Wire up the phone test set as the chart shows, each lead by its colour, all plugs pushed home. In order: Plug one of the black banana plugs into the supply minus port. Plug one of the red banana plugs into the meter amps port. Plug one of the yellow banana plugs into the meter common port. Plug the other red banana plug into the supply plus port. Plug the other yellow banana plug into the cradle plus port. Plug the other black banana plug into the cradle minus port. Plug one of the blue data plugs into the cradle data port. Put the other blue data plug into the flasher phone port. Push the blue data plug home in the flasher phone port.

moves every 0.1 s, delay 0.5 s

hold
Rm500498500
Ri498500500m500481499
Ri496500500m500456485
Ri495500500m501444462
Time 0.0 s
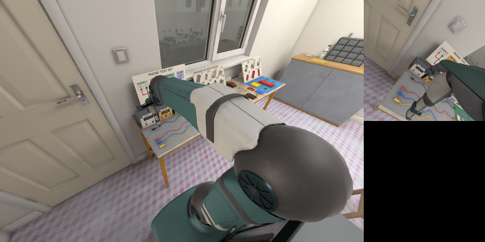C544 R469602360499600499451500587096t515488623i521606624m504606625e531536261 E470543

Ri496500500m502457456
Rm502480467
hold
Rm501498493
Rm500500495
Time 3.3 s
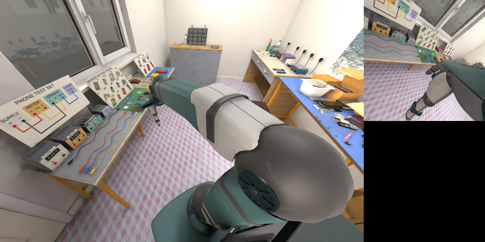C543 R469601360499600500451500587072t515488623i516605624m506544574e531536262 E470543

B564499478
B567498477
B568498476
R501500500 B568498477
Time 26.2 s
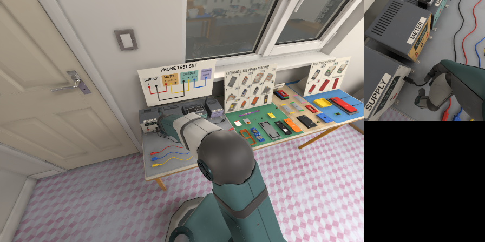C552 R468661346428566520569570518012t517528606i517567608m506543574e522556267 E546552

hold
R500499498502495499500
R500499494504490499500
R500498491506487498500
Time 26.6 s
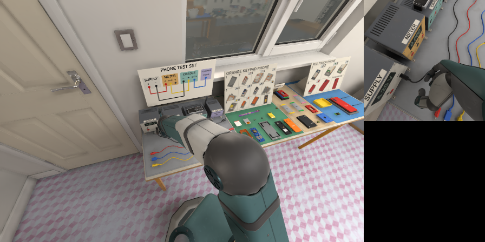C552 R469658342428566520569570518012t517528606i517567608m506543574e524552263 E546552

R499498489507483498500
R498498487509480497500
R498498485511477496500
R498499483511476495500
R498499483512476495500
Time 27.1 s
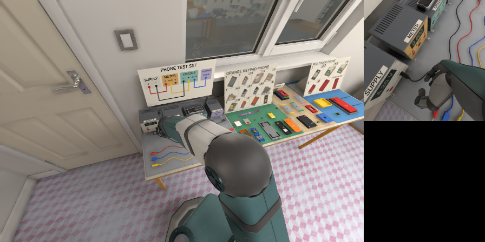C552 R469658341427566516568569525012t517528606i517567608m506543574e524551262 E546552

R498500483513476494500
R497500483513476494500
R497501483513476493500
R496502483513477493500
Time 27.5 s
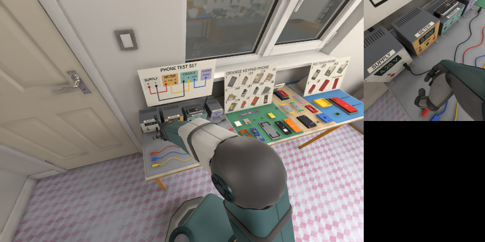C552 R468658335427569504560560553012t517528606i517567608m506543574e526548258 E546552

R496504482514477493500
R497506482514477493500
R497507483513479493500
R496508484512481493500
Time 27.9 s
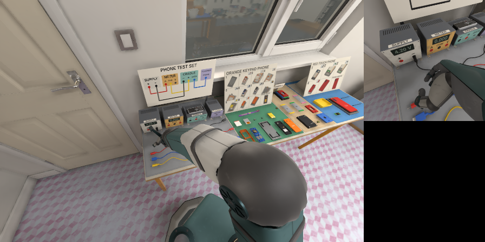C552 R468658326437577491536540584012t517528606i517567608m506543574e527545253 E546552

R496509487511483494500
R497509489510486495500
R498508491507490497500
R499506493505494498500
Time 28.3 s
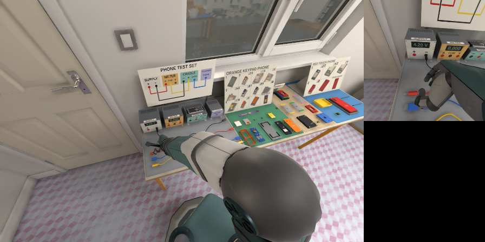C552 R467660320448585488511521597012t517528606i517567608m506543574e527544251 E546552

R499503496502497499500
hold
R500500500500500500500
R500500500
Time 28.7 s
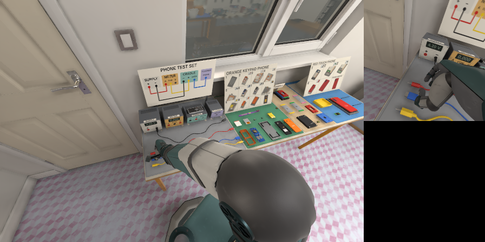C552 R466664315460591491486504599012t517528606i517567608m506543574e525544251 E546552

R499500500
R496503504497500497500
R492506509494499494500
R490507512493499493500
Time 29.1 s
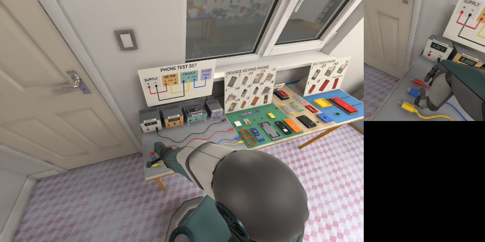C552 R466665313462592493481500598012t517528606i517567608m506543574e525545251 E546552

R490507511493499493500
R491509510493500494500
R492512509495500496500
R495514506
R498514504501500501500
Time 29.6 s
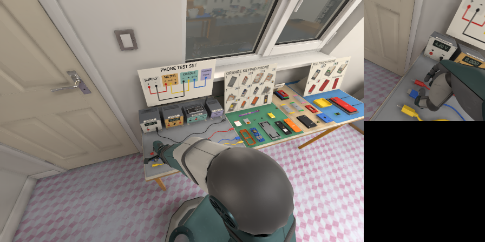C552 R464667315467594487480507598012t517528606i517567608m506543574e523546253 E546552

R499509507505500504500
R499504511508500506500
R499502512508501506500
R498502509507501505500
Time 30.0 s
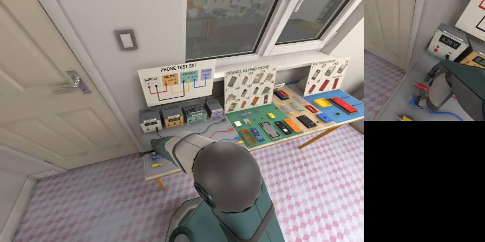C552 R460673319475594478480517596012t517528606i517567608m506543574e518552259 E546552

R499502505504500503500
Rt500501500
hold
hold
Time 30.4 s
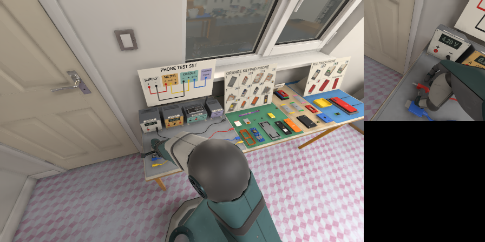C552 R459675323469594486480508598012t517527606i517566608m506543574e517554261 E546552

hold
hold
hold
Rt500504500i500495500
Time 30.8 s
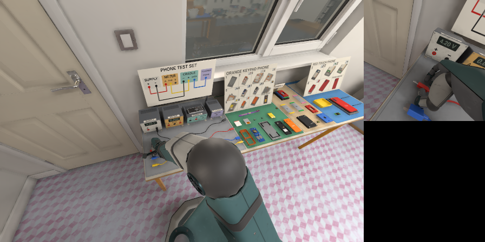C552 R459676325466594490480503598012t517528606i517566608m506543574e517555262 E546552

hold
Rt500504500
Ri500495500
Rt500502500i501495500
hold
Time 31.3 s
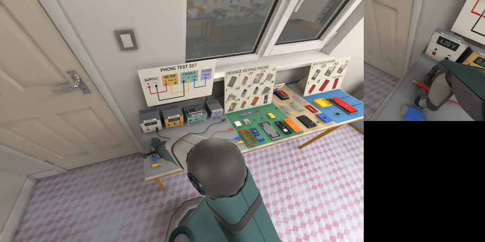C552 R459676325466594490480503598011t517528606i517566608m506543574e517555262 E546552

Rt500502500i500495500
Rt500499500i500499500
Rt500502498i500497498m500500499
Rt501506496i501494496m501500497
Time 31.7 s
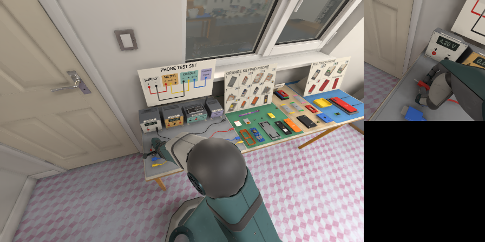C552 R459676325466594490480503598005t518532606i518562608m506543574e517555262 E546552

R500499500t501509496i501493496
R501493501t501506497i501495497m500500497
R502486501t501504499i501496499m500500497
R503477502500501501500t500503500i500497500m500500497
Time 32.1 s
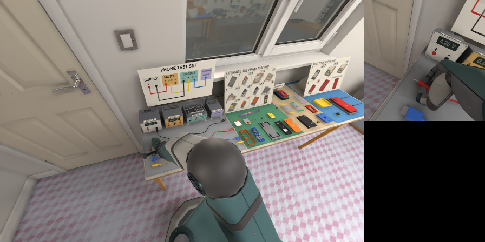C552 R459676325466594490480503598002t517533607i518558608m506543574e517555262 E546552

R505471504499504502500m500500497
R510471508494510504500t500503499m500500497
R515476511490517505500i501496498m500500497
R517486513487522507500t501505498i501495498m500500497
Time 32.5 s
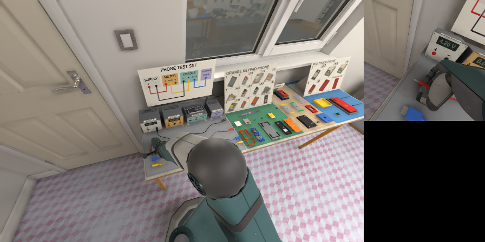C552 R459675325466594490480503598000t518535605i519557607m507543571e517554262 E546552

R518495513486524508500
R519500513485525507500m500501498
R519501512486525507500
R519503512487526507500
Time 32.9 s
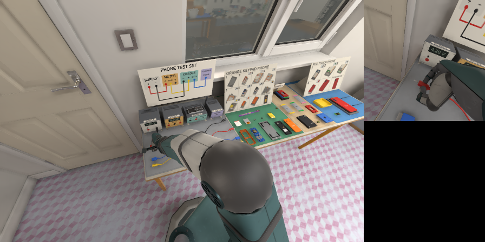C552 R461664327462592490488505599001t517534606i518557608m507543567e522549257 E546552

R519503512487526507500t501506497i501494497m500501499
R519503512487526506500t501507497i501493496
R519503511487526506500t501508496i501492496
R519502512488527506500t502509496
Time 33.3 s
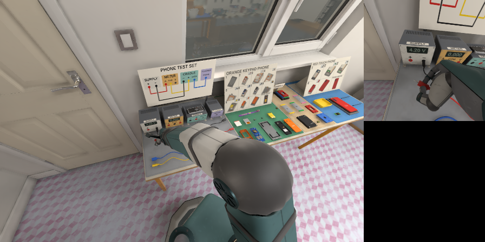C552 R468660332448584488520526594001t517534606i519557608m507544564e526547257 E546552

R518503512489526505500t502510495i502491495
R516505514489525504500
R513508517490524504500
R508511522493519503500t501509496
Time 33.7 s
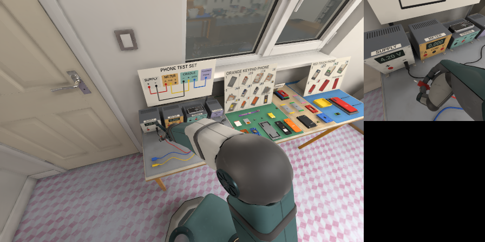C552 R475661337435576495550547573001t517534606i519556608m507545563e528548260 E546552

R504513524496513502500
R500512520498507501500
R498508514
R499504507t501508497i501492496
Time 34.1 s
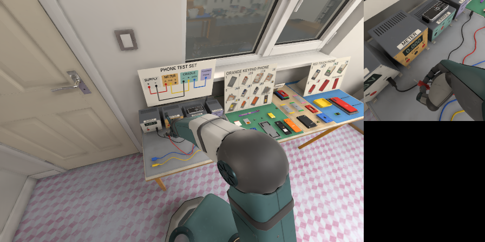C552 R482662343430571509568562539001t518535606i519556608m507545562e529550263 E546552

R500501502500500500500t501505498i500495497
Rt501504498i500496498
hold
hold
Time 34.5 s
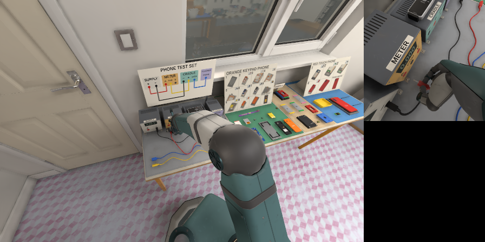C552 R484667352431569519572567519001t518535606i519556608m507545562e528556270 E546552

R500500501498500499500
R500501502496499498500
R499502504495498497500
R498502506494498497500
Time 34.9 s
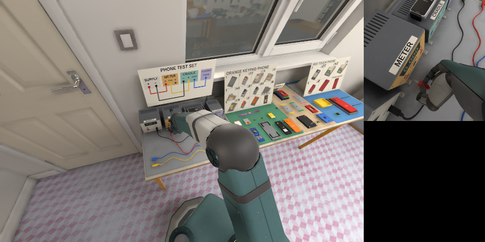C552 R484668354431570519572567519001t518534606i519556608m507545562e528558272 E546552

R497502507495499497500
R497501508497499498500
R498500507
R498500506
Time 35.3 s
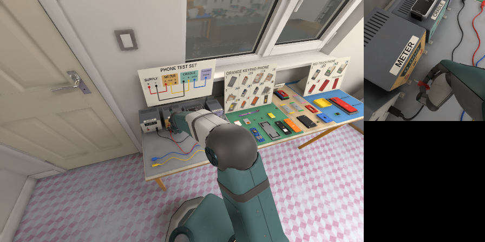C552 R484669354432571517573566517001t518534606i519556608m507545562e527559273 E546552

R499500505
R499500505
R499499505t501505498i501495497
R498499505t501506498i501494497
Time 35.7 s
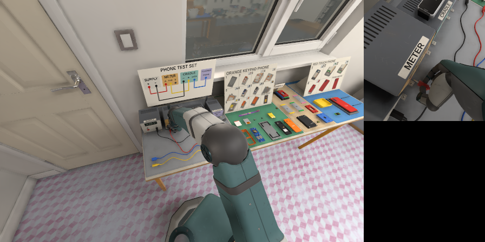C552 R483669357434575510575564514001t518534606i519556608m507545562e526564276 E546552

Rt501507497i501493496
hold
Rt501504498i501495497
Rt501504499i501496498
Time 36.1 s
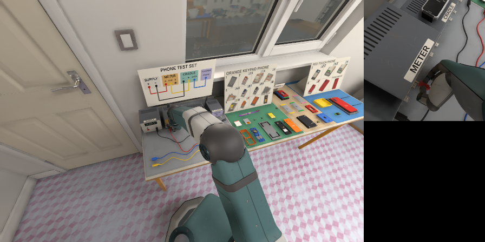C552 R483670359434575510575564514001t517534606i518557608m507545562e525565278 E546552

R500500499
R501499493
R503498487499500500500
R504496485
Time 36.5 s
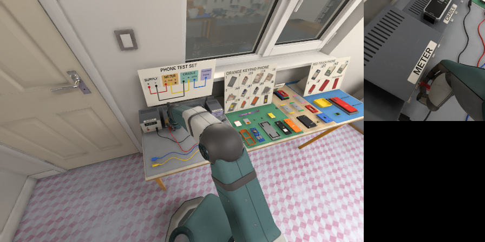C552 R482669360434575510575564514001t517535606i519556608m507545562e525566278 E546552

R503495487
R502496492500500500500
hold
hold
